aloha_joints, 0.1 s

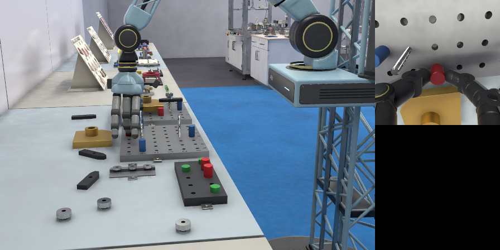R joints 5 36 12 114 -7 29 -77, 659 61 53, 2 6 -100, 4 100 6, 18, tips 0 -22 176, 30 98 175, 0 19 178, -30 95 176. Torso joints 537. Base. Camera 522 1415 427, -4 -96 -27, -100 4 -1
[0.090, 0.635, 0.204, 1.990, -0.128, 0.509, -1.348, 0.12, 0.000, -0.022, 0.176, 0.030, 0.098, 0.175, 0.000, 0.019, 0.178, -0.030, 0.095, 0.176, 0.537, 0.000, 0.000, 0.000]

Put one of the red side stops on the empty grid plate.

[0.091, 0.634, 0.204, 1.990, -0.128, 0.509, -1.349, 0.02, 0.000, -0.016, 0.174, 0.030, 0.098, 0.175, 0.000, 0.011, 0.175, -0.030, 0.095, 0.175, 0.537, 0.000, 0.000, 0.000]
